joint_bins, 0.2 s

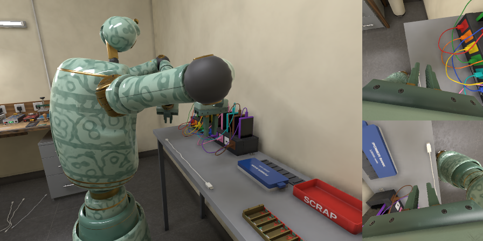R joints 122 64 -103 130 -109 102 -57, 395 -244 168, 0 8 -100, -100 -1 0, 21. L joints 122 17 -117 131 -126 119 -45, 361 172 114, 15 55 -82, 92 -38 -8, 17. Torso joints 247. Base. Camera 62 -863 406, 33 91 -26, 94 -35 -4

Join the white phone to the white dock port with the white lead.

125 137 107 145 96 134 132 49 117 118 126 116 130 137 151 39 128 128 128 128
